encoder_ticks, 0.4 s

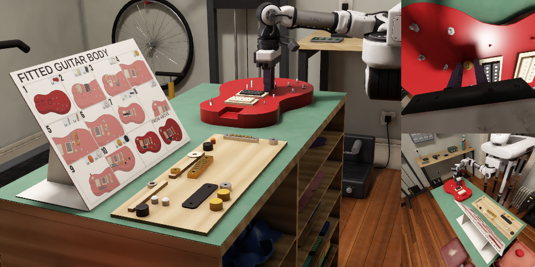R joints 85 99 -75 117 -75 99 -150, 616 -177 940, 0 0 -100, -7 100 0, 26. Torso joints 551. Base. Camera 70 1304 1335, 45 -83 -32, -89 -46 -5
3015,3174,1196,3378,1197,3175,346,26,551,0,0,2048

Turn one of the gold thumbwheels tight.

3015,3174,1196,3378,1197,3175,348,12,551,0,0,2048
